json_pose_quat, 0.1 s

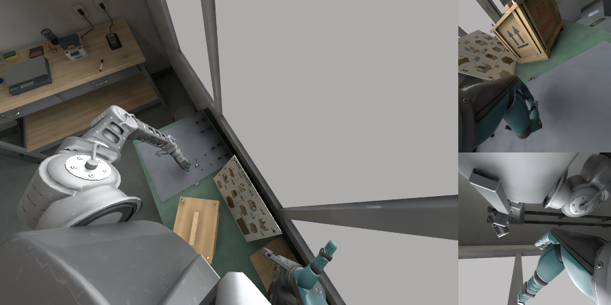R 254 -161 706, 67 20 72, -68 -23 70, 96, tips 15 -12 123, 21 106 124, 4 106 125, -13 107 122. L 192 440 30, 1 -1 -100, 4 100 -1, 2, tips 18 -34 106, 19 -57 108, 7 -44 65, -10 -42 58. Base. Head 45 69. Camera 200 39 1012, 26 26 -93, 71 -71 0
{"right": {"position": [0.254, -0.161, 0.706], "rotation": [0.542, 0.227, 0.300, 0.752], "gripper": 0.096, "thumb": [0.015, -0.012, 0.123], "index": [0.021, 0.106, 0.124], "middle": [0.004, 0.106, 0.125], "ring": [-0.013, 0.107, 0.122]}, "left": {"position": [0.192, 0.440, 0.030], "rotation": [0.005, 0.020, 1.000, -0.003], "gripper": 0.002, "thumb": [0.018, -0.034, 0.106], "index": [0.019, -0.057, 0.108], "middle": [0.007, -0.044, 0.065], "ring": [-0.010, -0.042, 0.058]}, "base": [0.000, 0.000, 0.000], "head": [0.784, 1.200]}

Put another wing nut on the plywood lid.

{"left": {"position": [0.192, 0.424, 0.066], "rotation": [0.005, -0.017, 1.000, -0.003], "gripper": 0.000, "thumb": [0.018, -0.037, 0.104], "index": [0.019, -0.054, 0.106]}, "head": [0.782, 1.200]}
